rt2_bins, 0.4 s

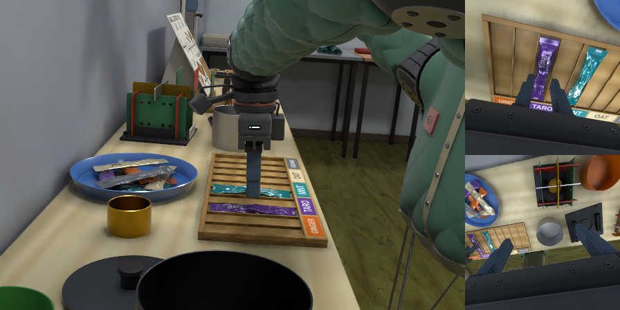R 614 -293 310, 0 0 -100, 0 -100 0, 110. L 495 121 50, -5 1 -100, -8 -100 0, 29. Camera 579 915 328, -6 -96 -28, -100 4 6

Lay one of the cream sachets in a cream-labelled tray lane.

0 128 128 128 128 128 128 0 170 93 165 129 125 157 188
